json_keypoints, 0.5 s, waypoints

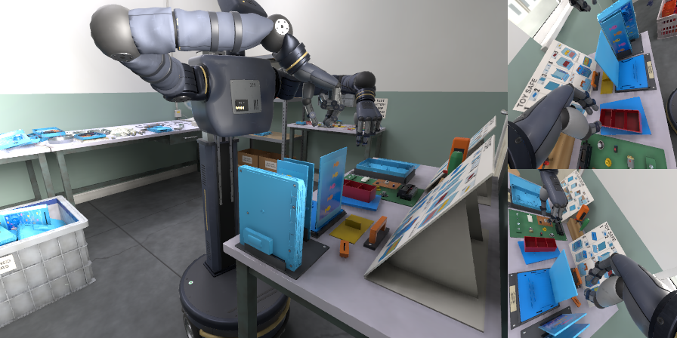R 483 -21 306, 4 5 -100, 53 85 6, 14, tips 15 33 124, 23 61 125, 6 61 125, -10 41 66, -21 39 60. L 402 277 208, -1 0 -100, -72 70 0, 20, tips 15 -29 124, 24 -64 125, 6 -64 125, -10 -40 66, -21 -39 59. Base. Camera 914 -519 381, -79 54 -30, 57 82 -1
{"right": {"points": [478.2, -26.9, 426.0, 473.9, -34.9, 305.2, 491.7, -6.4, 307.3], "thumb": [14.6, 32.6, 123.7], "index": [23.4, 61.1, 125.2], "middle": [6.5, 61.3, 125.1], "ring": [-9.8, 40.6, 66.3], "little": [-21.2, 39.1, 59.6]}, "left": {"points": [402.5, 277.6, 327.7, 387.5, 291.2, 207.8, 415.9, 263.7, 207.7], "thumb": [15.0, -29.4, 124.3], "index": [23.6, -64.0, 125.3], "middle": [5.9, -63.8, 125.4], "ring": [-9.9, -39.9, 66.2], "little": [-21.0, -38.8, 59.4]}, "base": [0.0, 0.0, 0.000]}

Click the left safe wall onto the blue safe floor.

{"right": {"points": [481.5, -65.1, 407.6, 479.9, -75.6, 286.9, 487.6, -42.9, 288.6], "thumb": [14.5, 32.7, 123.7], "middle": [6.4, 60.8, 125.0], "ring": [-9.8, 40.1, 65.7], "little": [-21.0, 39.1, 59.7]}, "left": {"points": [402.6, 277.3, 327.8, 387.5, 291.0, 207.9, 415.8, 263.6, 207.7], "thumb": [15.1, -29.5, 124.3], "index": [23.7, -64.6, 125.4], "middle": [5.8, -64.0, 125.5], "ring": [-10.0, -40.0, 65.4], "little": [-21.5, -38.8, 59.3]}}
